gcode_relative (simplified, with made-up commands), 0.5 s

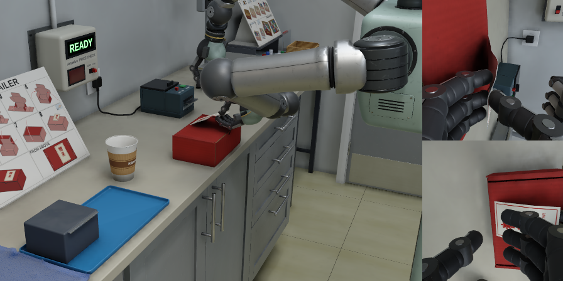R 648 -123 1103, 18 1 -98, -98 -3 -18, 20, tips 0 -20 145, 23 18 146, 0 18 146, -23 18 146. L 567 -91 1026, 92 -20 -35, 33 -10 94, 0, tips 0 4 143, 23 -9 146, 0 -9 144, -23 -13 147. Base. Camera -88 1413 1598, 39 -84 -37, -90 -43 2

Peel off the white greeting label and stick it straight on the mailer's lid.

T1 G91 G1 X18.5 Y31.6 Z-63.2 A0.2 B0.0 C0.5 S20.1
T2 G91 G1 X-2.8 Y4.1 Z-13.8
